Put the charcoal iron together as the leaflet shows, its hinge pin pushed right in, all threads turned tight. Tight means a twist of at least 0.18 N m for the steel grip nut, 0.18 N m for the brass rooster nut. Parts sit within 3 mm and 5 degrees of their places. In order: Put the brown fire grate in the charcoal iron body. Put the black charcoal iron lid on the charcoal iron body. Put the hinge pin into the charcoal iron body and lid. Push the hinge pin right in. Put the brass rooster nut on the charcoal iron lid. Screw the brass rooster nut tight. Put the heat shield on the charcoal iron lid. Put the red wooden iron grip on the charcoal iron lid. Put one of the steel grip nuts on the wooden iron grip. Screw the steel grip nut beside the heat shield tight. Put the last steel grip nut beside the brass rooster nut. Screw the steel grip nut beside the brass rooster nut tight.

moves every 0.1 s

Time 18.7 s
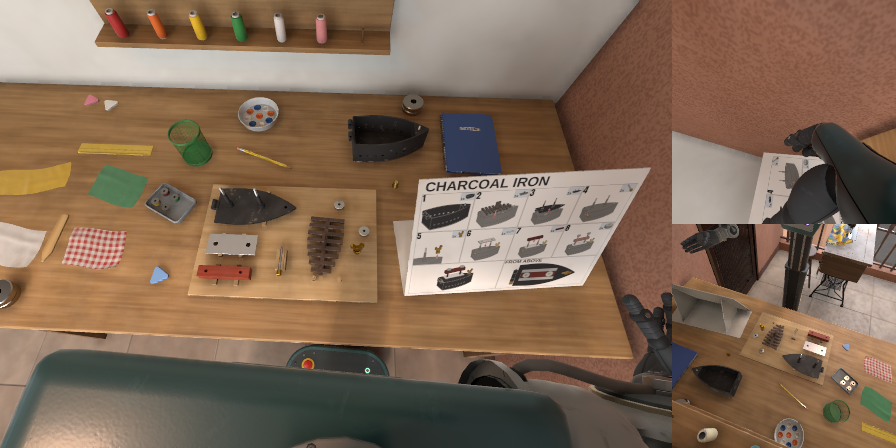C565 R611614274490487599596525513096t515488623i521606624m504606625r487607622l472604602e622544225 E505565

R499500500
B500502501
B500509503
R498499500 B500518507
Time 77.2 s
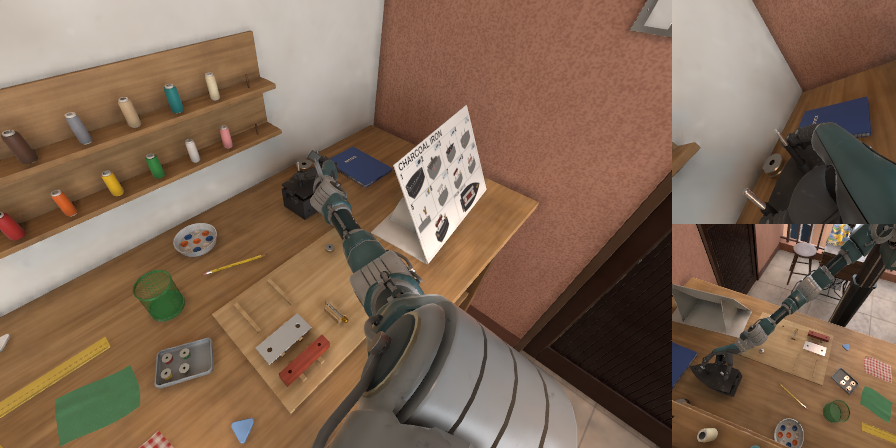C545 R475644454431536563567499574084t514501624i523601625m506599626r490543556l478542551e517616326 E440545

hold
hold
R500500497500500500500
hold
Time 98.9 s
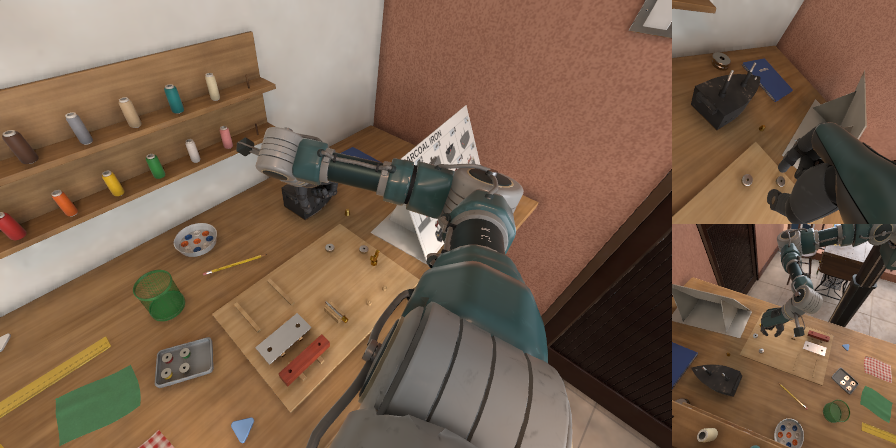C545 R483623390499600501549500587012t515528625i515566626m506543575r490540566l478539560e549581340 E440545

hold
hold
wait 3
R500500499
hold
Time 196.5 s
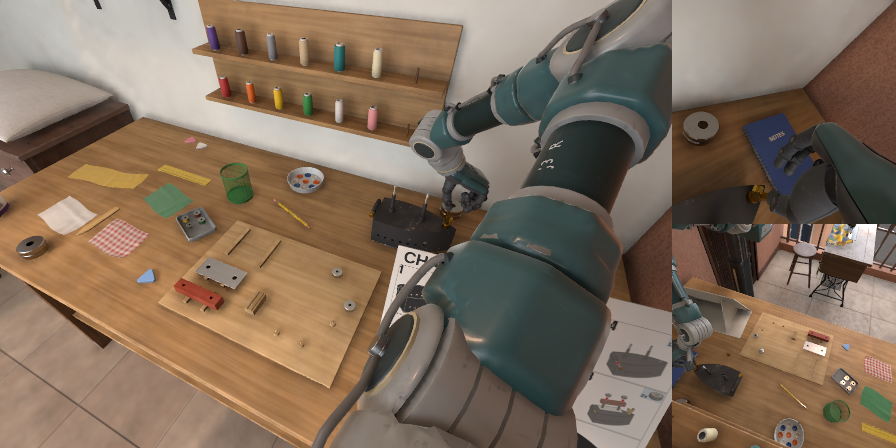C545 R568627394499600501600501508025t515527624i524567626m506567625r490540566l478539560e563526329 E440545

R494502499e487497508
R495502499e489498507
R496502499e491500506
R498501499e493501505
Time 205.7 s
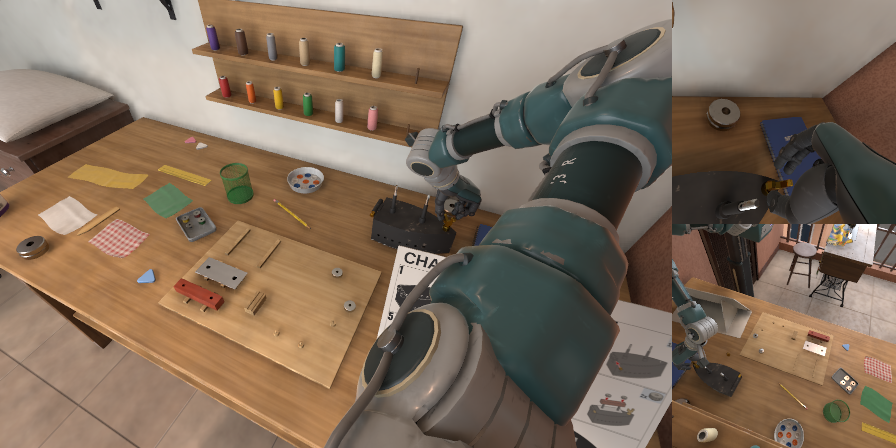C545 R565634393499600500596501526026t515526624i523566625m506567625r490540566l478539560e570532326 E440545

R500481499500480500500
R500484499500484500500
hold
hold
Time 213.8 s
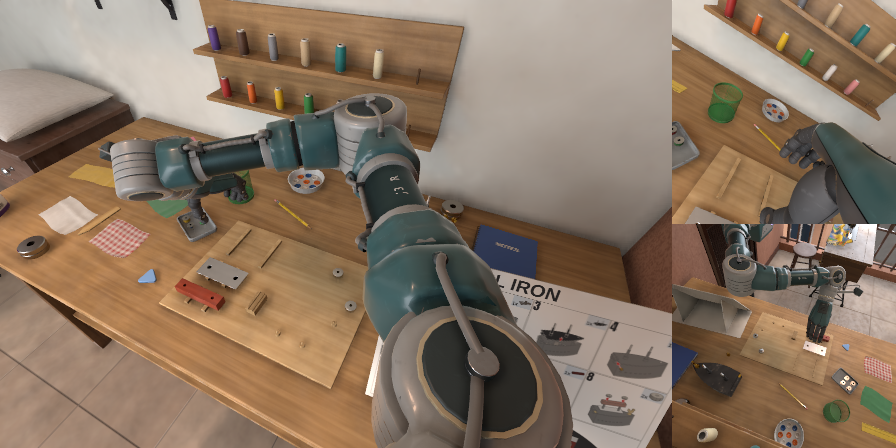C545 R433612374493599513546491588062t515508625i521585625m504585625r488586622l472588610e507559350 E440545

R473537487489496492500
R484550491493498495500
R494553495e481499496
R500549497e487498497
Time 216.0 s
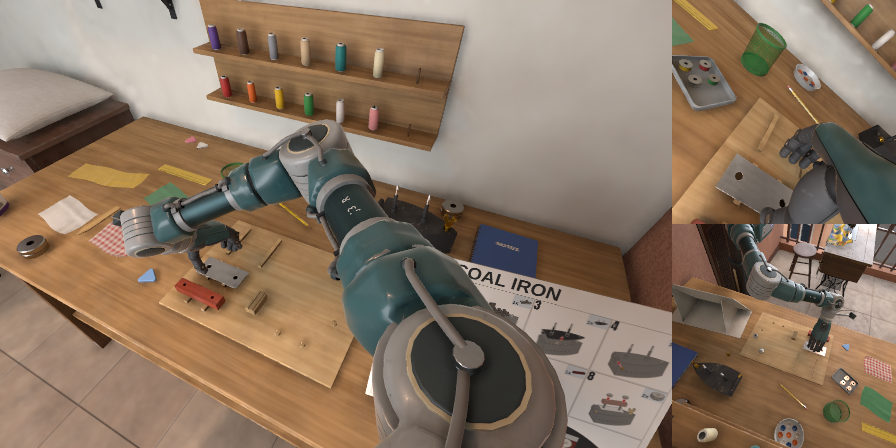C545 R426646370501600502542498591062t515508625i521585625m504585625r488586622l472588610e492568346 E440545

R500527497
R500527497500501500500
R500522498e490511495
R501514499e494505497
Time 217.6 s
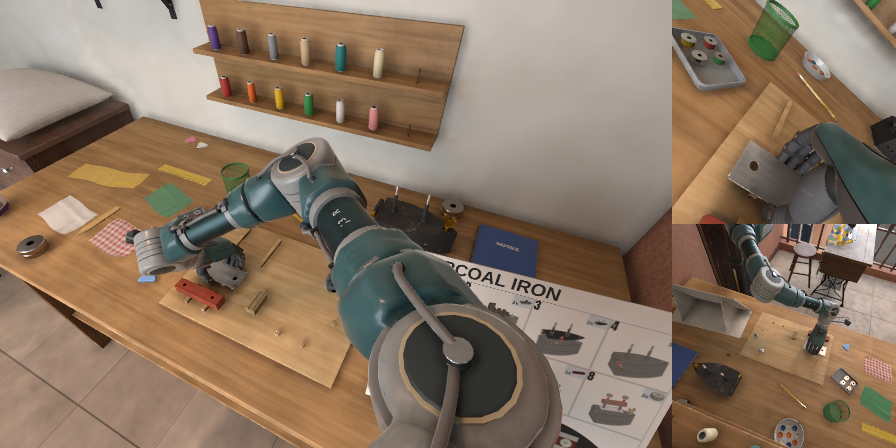C545 R426659369501600502543498590050t515513625i521577626m504578625r488577622l472577609e489573344 E440545

Rt500511498i500496499m500499499r500499500
Rt500510499
Ri500494500m500496500r500499499l500498500
hold
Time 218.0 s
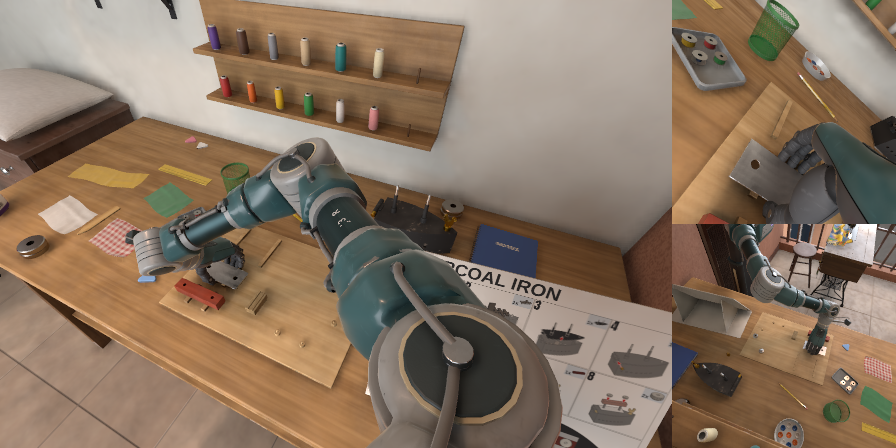C545 R426659369501600501543498590048t515515624i521578625m504578625r488578622l472574609e489573344 E440545

hold
Rt501509499r500499500
hold
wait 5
R501497499
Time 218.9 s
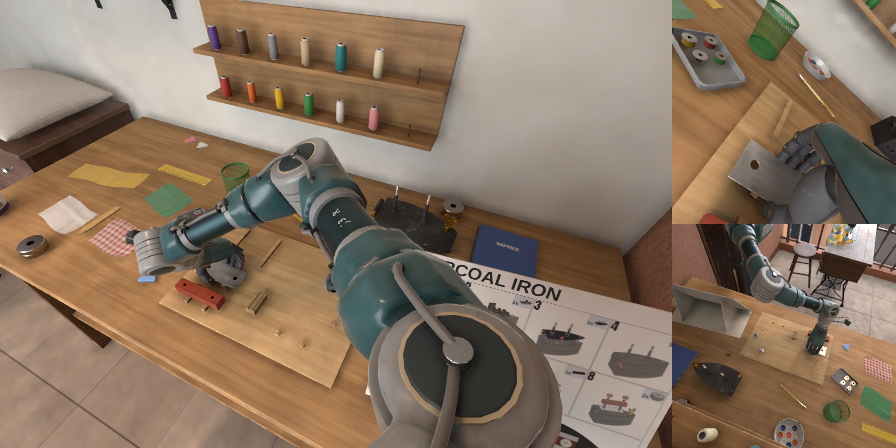C545 R426659369501600501543498590048t515515624i521577626m504578625r488578621l472574609e489573344 E440545

R501494499
R500489499
R501484499
R502475500501500501500
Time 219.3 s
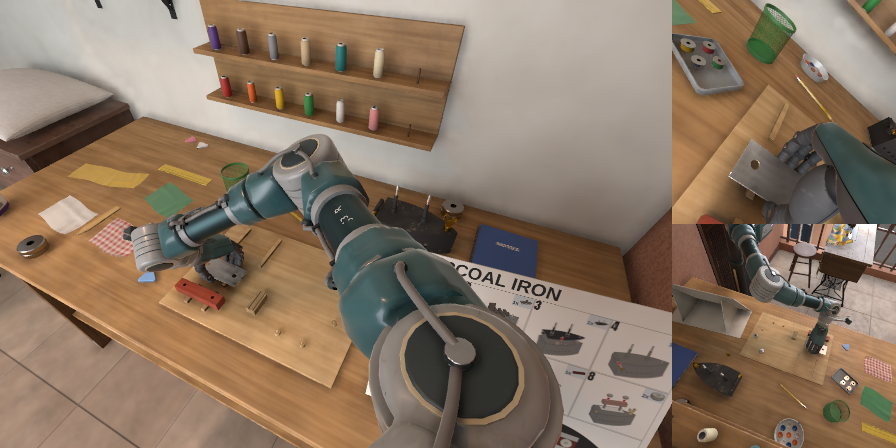C545 R426656369501600501543498590048t515515624i521577626m504578625r488577621l472574609e490571345 E440545

R506468502503500502500
R515466506508500505500
R525468510512500507500
R531474514515500509500e539486509
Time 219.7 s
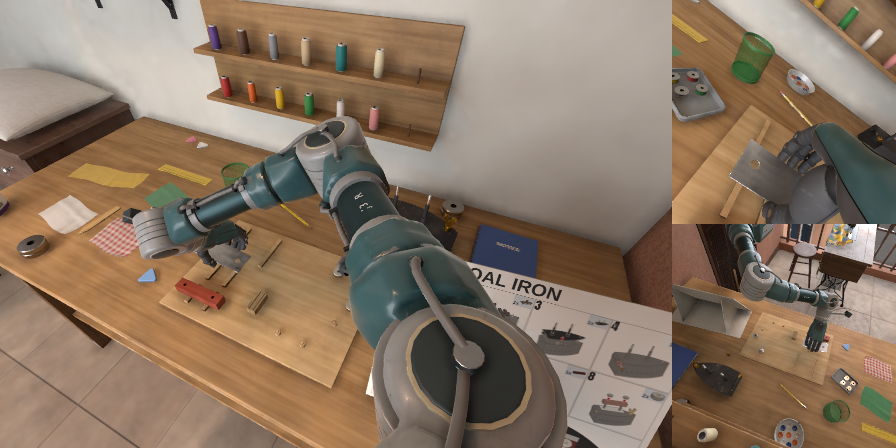C545 R432643372495599511543492590048t515515624i521577626m504578625r488577621l472574609e500566348 E440545

R532480515517500510500
R534485515517501510500
R536485514517501509500
R539484515518501507500
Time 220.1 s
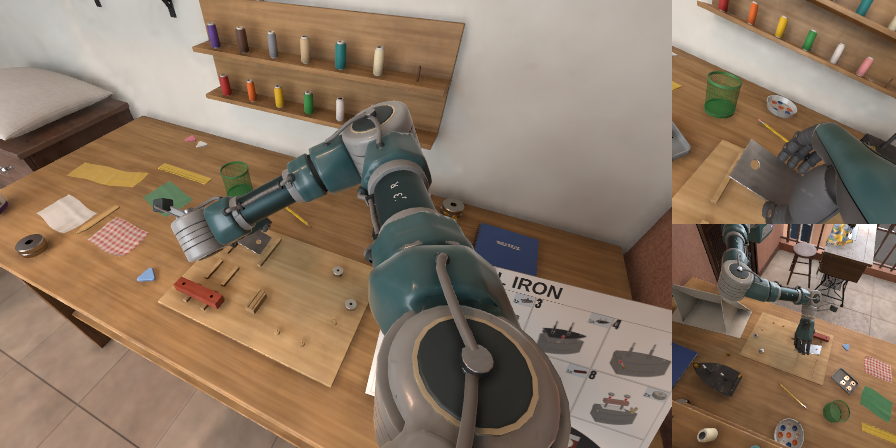C545 R445634380482592534546478586048t515515624i521577626m504578625r488577621l472574609e516562350 E440545

R541483515519501506500
R544482516517502504500e539495496
R546481517515502502500
R547479517511502499500
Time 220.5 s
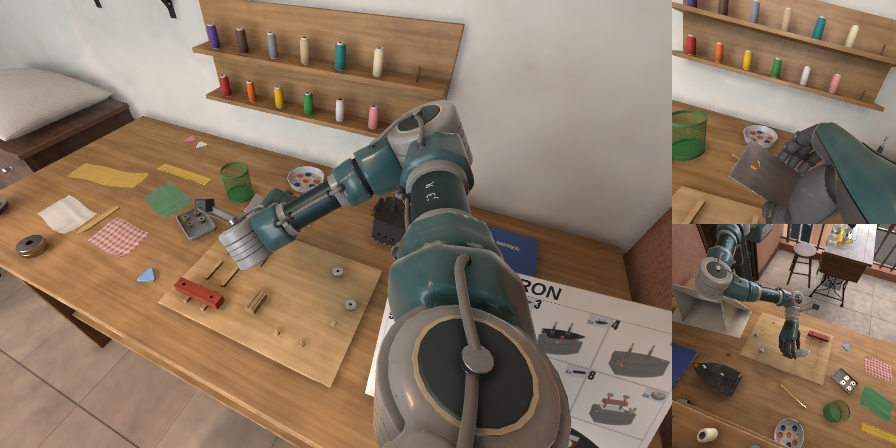C545 R459628387477582552549463579048t515515624i521577626m504578625r488577621l472573609e532561349 E440545

R548480516507502496500
R549479515504503495500
R549479514503503494500
R549479512502503494500
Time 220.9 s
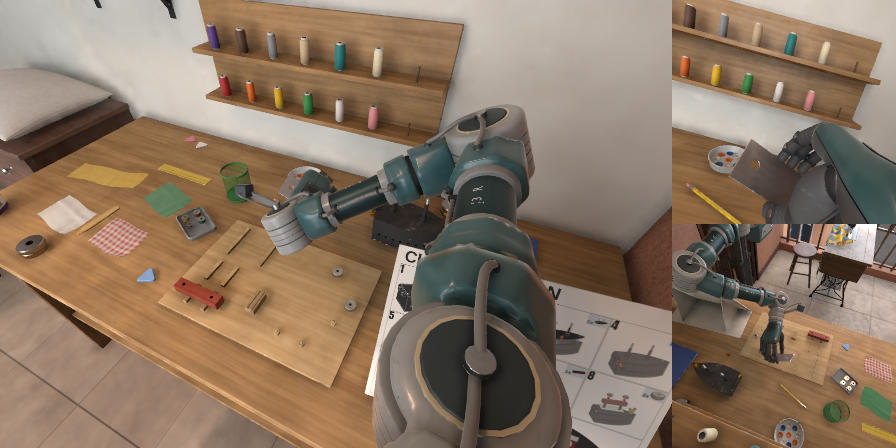C545 R479620394483578561550453573048t515515624i521577626m504578625r488577621l472573609e551560343 E440545

R549478511501503493500
R550478511498503493500
R550478510494502494500
R550478509489502494500
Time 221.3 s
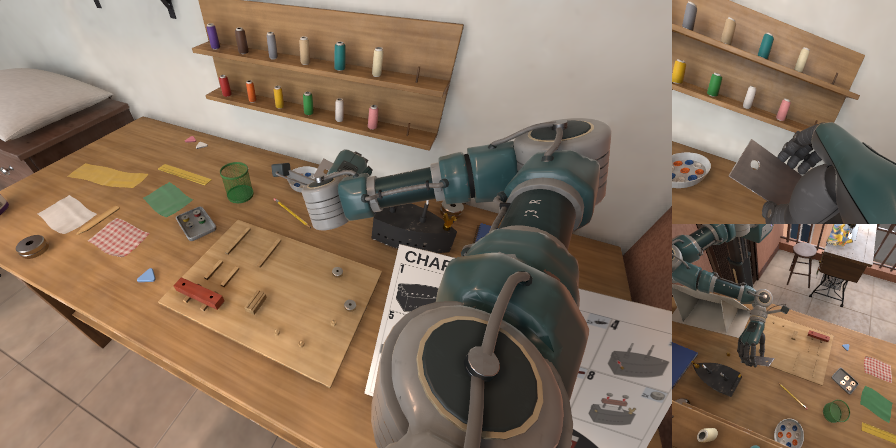C545 R502611400494581559547450573048t515515624i521577626m504578625r488577621l472573609e569559332 E440545

R549478508485502494500
R546479507482502495500
R540482505483502497500
R524488502489501498500
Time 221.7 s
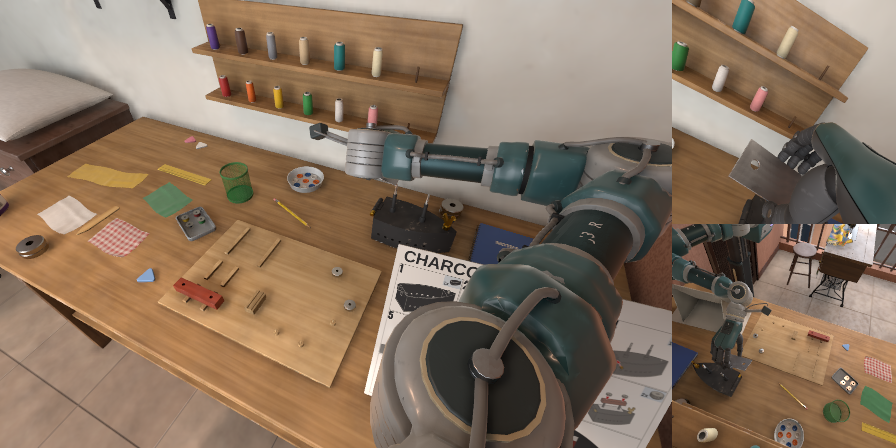C545 R520603403500592539546465581048t515515624i521577626m504578625r488577621l472573609e580558321 E440545

R509495500
R500499499
R499500499500500500500
hold
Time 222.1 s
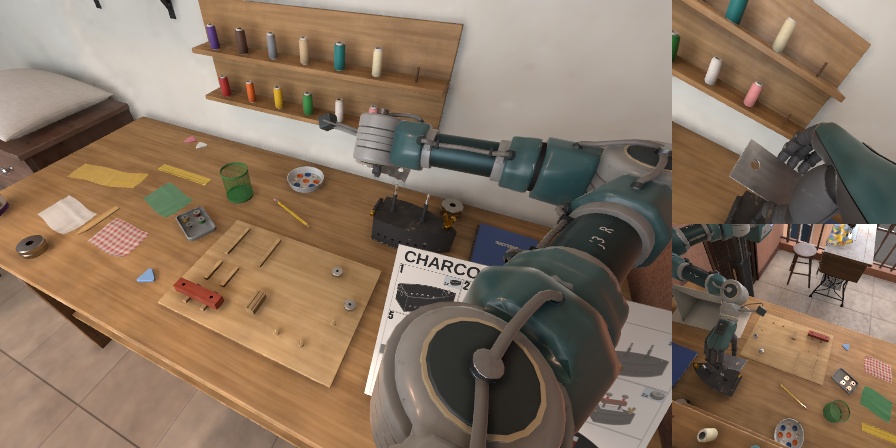C545 R523602403501593535546468583048t515515624i521577626m504578625r488577621l472573609e581558320 E440545

R500499499
R508496500496500500500
R522490502489500499500e505504493
R533487503483500500500
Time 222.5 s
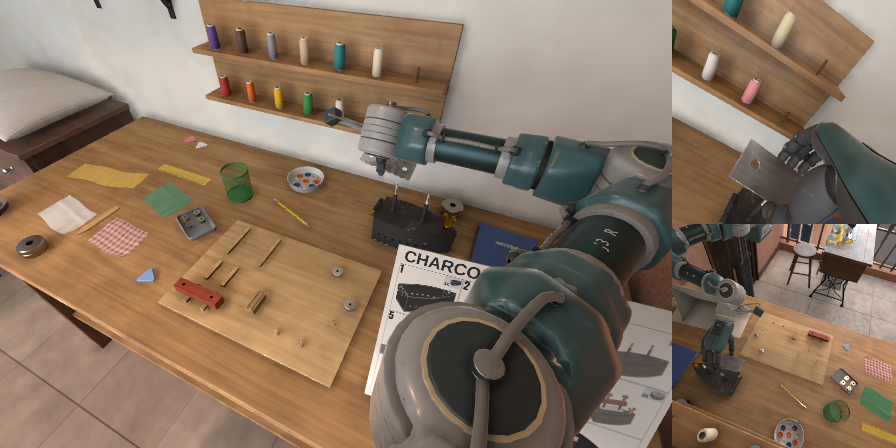C545 R525602403501595532546471584048t515515624i521577626m504578625r488577621l472573609e582559318 E440545

R537490503480500501500
R533504501482501501500
R525522501486501500500
R515533500491500499500
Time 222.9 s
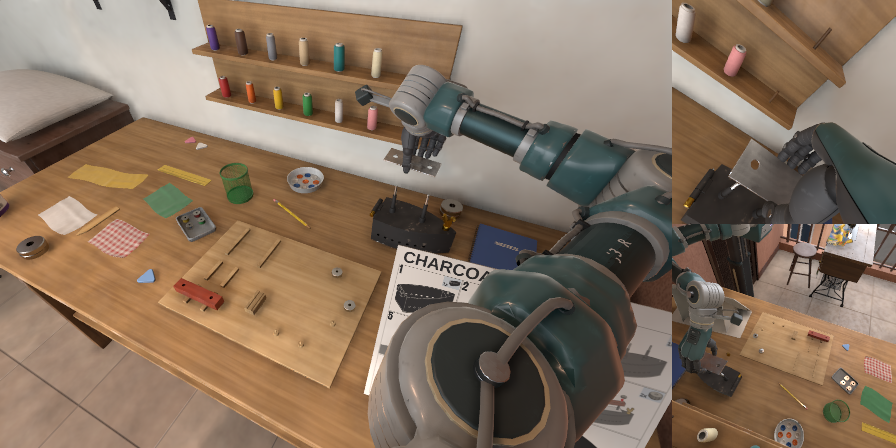C545 R540603404500600505547495588048t515515624i521577626m504578625r488577621l472573609e584559316 E440545

R507534500
R501527499499500500500
R499519498
R499510498e499504501
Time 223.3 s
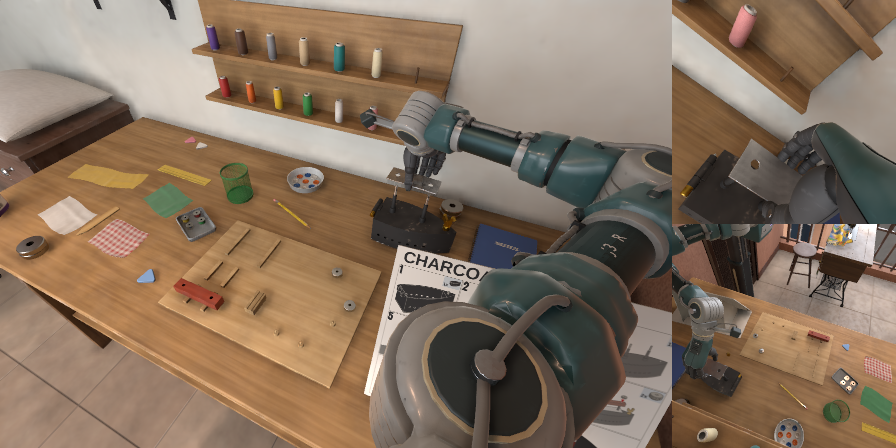C545 R542615403501600501547499589048t515515624i521577626m504578625r488577621l472573609e584559316 E440545

hold
R500500499
hold
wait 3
R498500499
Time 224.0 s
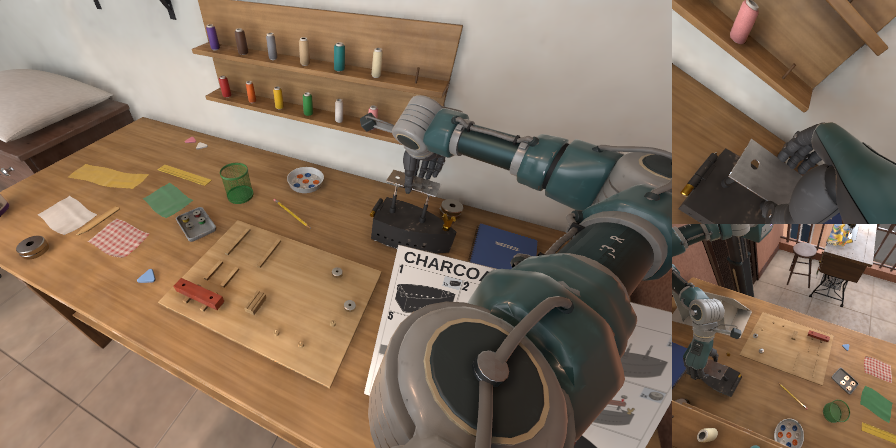C545 R542616403501600501547499589048t515515624i521577626m504578625r488577621l472573609e584560316 E440545

hold
hold
hold
R500503499501499500500
R500507499
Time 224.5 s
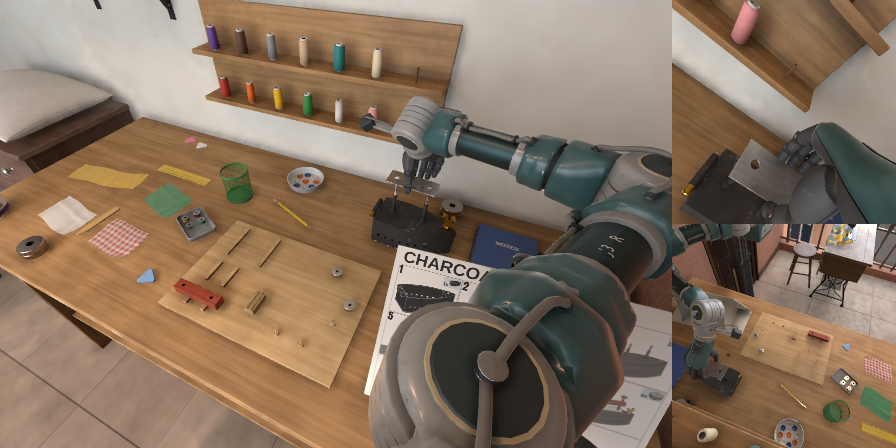C545 R541616404501600502546498589048t515515624i521577626m504578625r488577621l472573609e584560316 E440545

R501513498501499500500
R500516498
R500518499501500500500
R499517499
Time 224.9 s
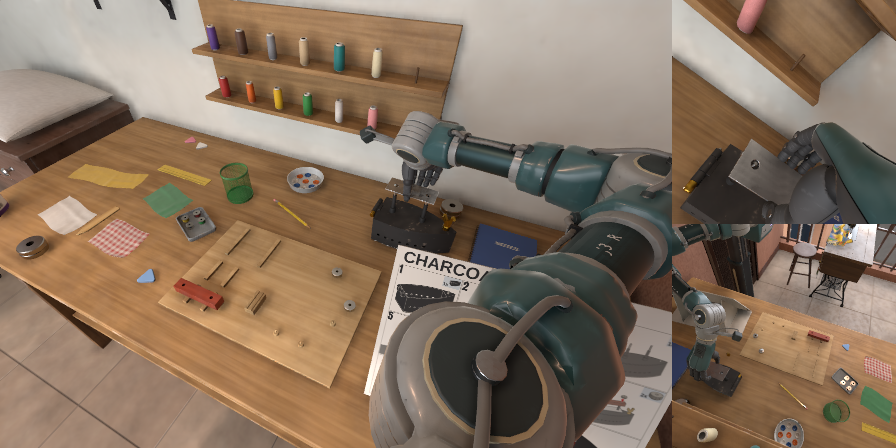C545 R542623403501600503545497589048t515515624i521577626m504578625r488577621l472573609e583560316 E440545

R499513499
R500507499
R500503499
hold
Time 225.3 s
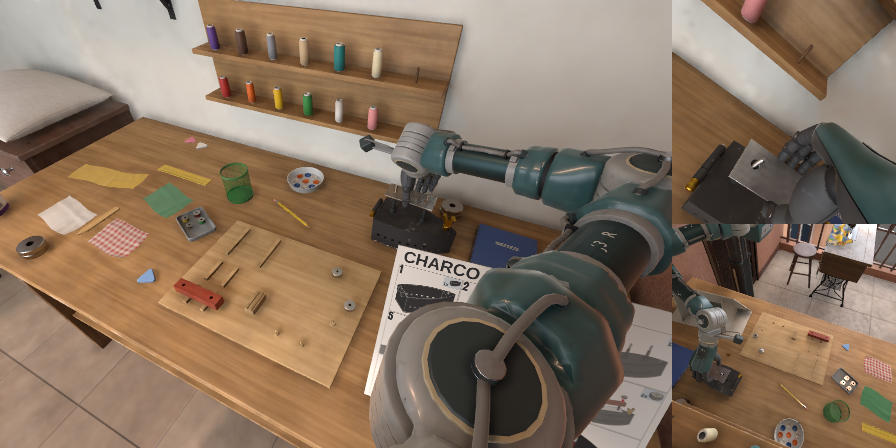C545 R542627404501600503545497589048t515515624i521577626m504578625r488577621l472573609e583559317 E440545

hold
hold
R499501499499500500500
R500502499499501500500
R500503499499501500500
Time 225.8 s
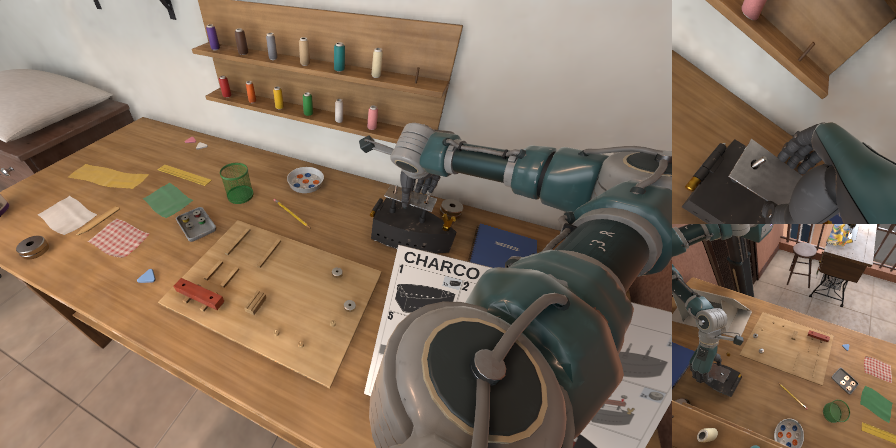C545 R542628404501600502546498589048t515515624i521577626m504578625r488577621l472573609e583559317 E440545

R500502499
R499502499
R499502499
R499503499
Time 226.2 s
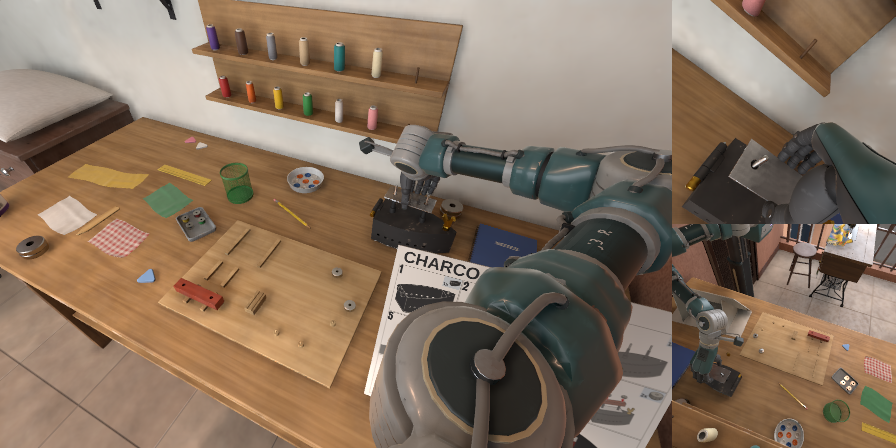C545 R542629404501600502546498589048t515515624i521577626m504578625r488577621l472573609e582559318 E440545

R499503499
hold
hold
hold
R499502499
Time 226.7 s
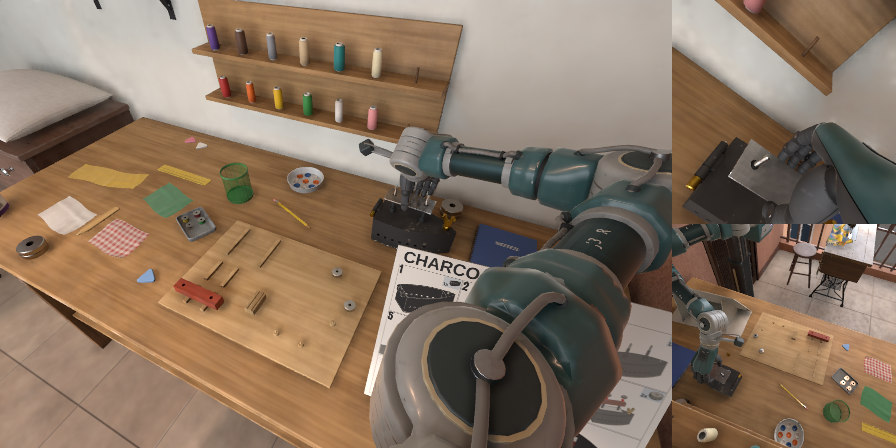C545 R542630404501600502546498589048t515515624i521577626m504578625r488577621l472573609e582559318 E440545

R500507499i499494499r500499500
R500512499
R500514499
R500515498e497505503
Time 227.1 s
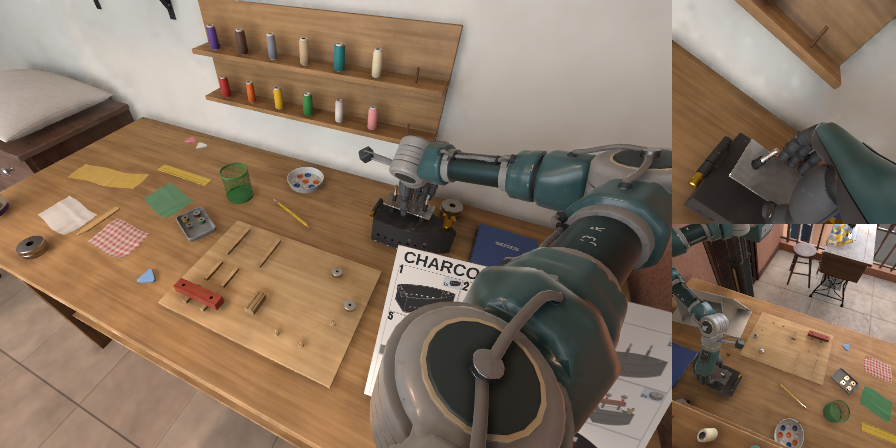C545 R542635404501600502546498589048t515515624i521577625m504578625r488577621l472573609e581559319 E440545

R499514499
R499511499
R499507499
R500503499
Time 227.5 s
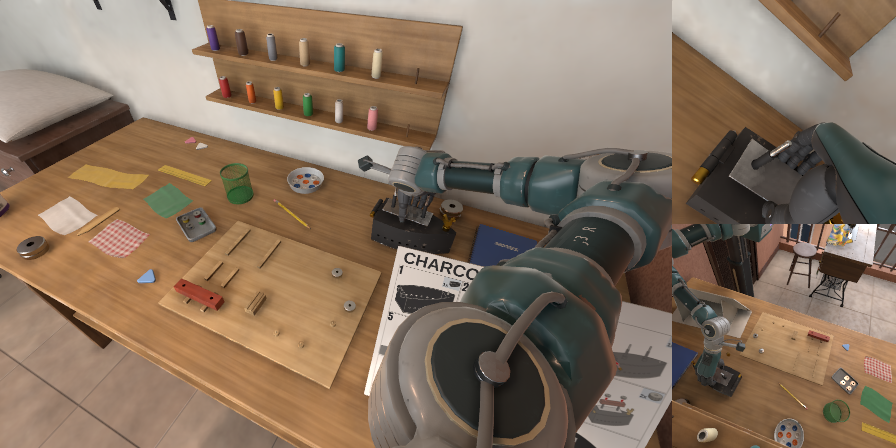C545 R542639404501600502546498589048t515515624i521577625m504578625r488577621l472573609e580561320 E440545

hold
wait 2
Rt500504500i500497500m500498500
Rt499500500i500499500m500499500
Rt500499500i500501500m500501500r500501500l500501500
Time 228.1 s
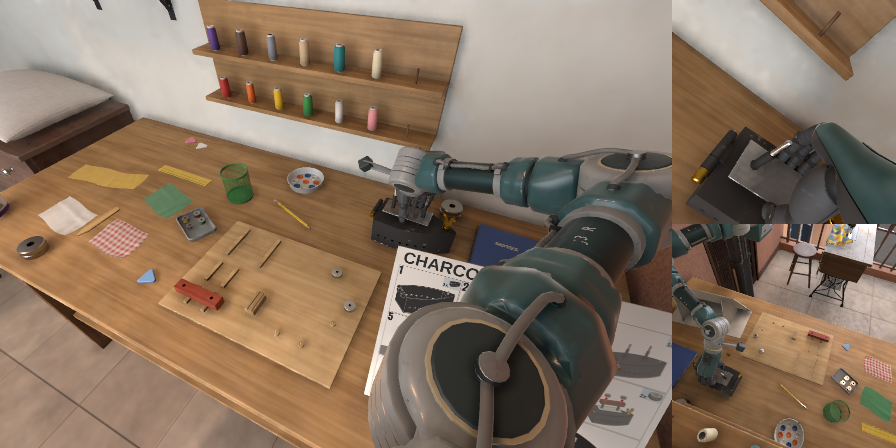C545 R542640404501600502546498589050t515513624i521578626m504578626r488577621l472574609e580561320 E440545

Rt500499500i500502500m500502500r500502500l500502500
R499499498t500498500i500503500m500503500r500503500l500503500
Rt500497500i500503500m500503500r500504500l500504500
Rt500493500i500508500m500508500r500509500l500512500
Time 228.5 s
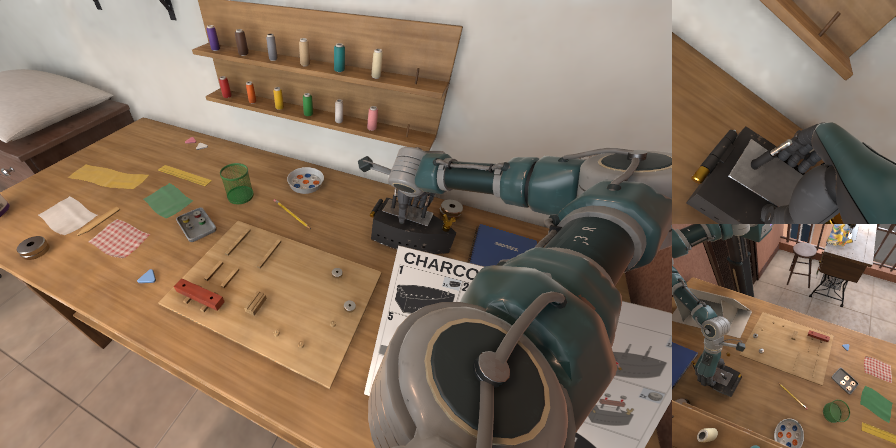C545 R542639403501600502546498589055t515511624i521581626m504581626r488580621l472578609e580561320 E440545

Rr500508500l500513500
Rt500496500
Rt500499500
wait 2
R500496499
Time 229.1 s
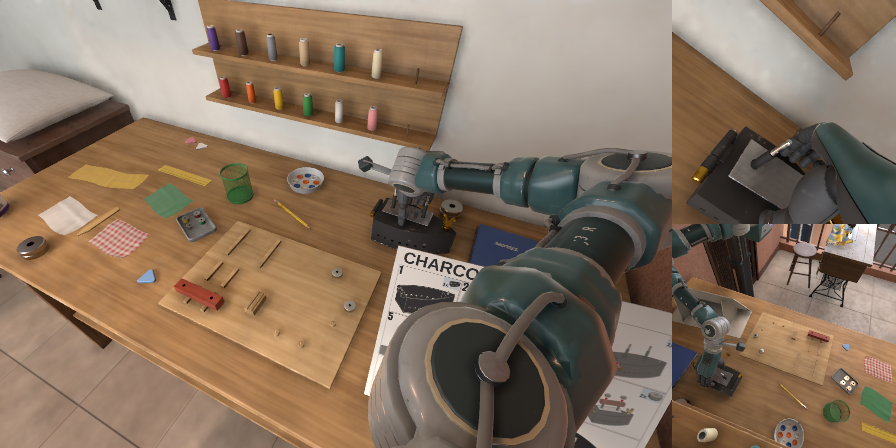C545 R542639403501600502546498589066t515506624i521587626m504588626r488587621l472590609e580561320 E440545

R500491499
R499483499
R499474499
R499465499
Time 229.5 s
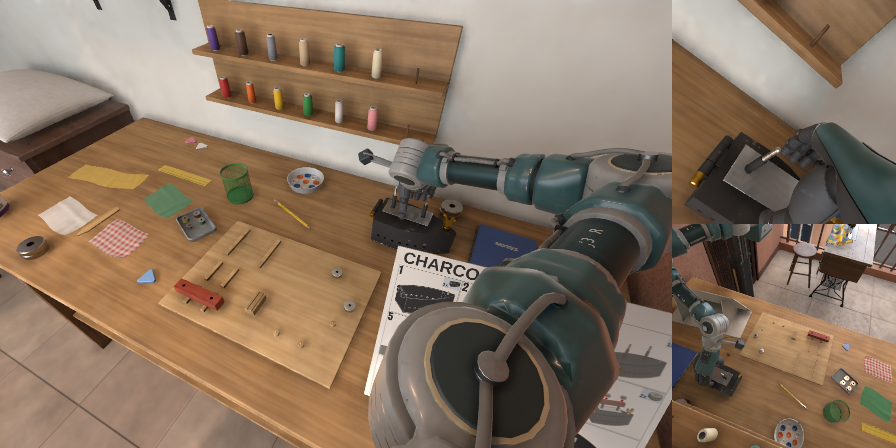C545 R542633403501600502546498589066t515506624i521587626m504588626r488587621l472589609e582560319 E440545

R500458499
R499459499
R500465499e503502496
R499477499
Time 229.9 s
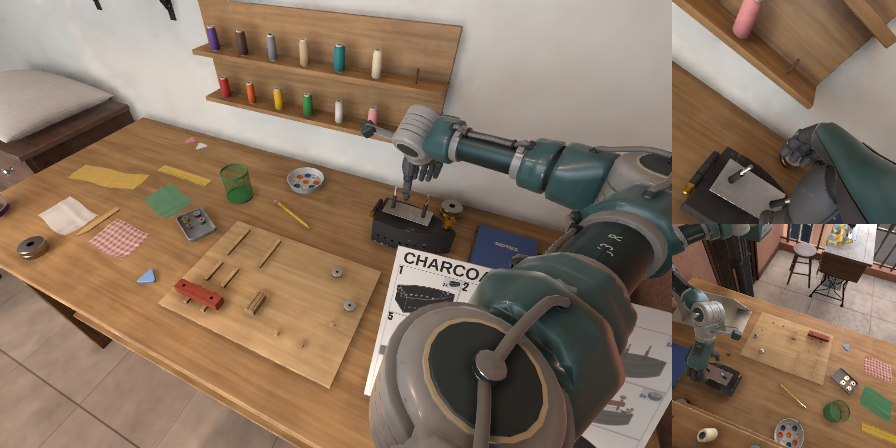C545 R542618404501600502546498589066t515506624i521587626m504588626r488587621l472589609e584560316 E440545

R499488499
hold
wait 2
Ri500501500
Rt500496501i501506501m500503500r500494499l500499500
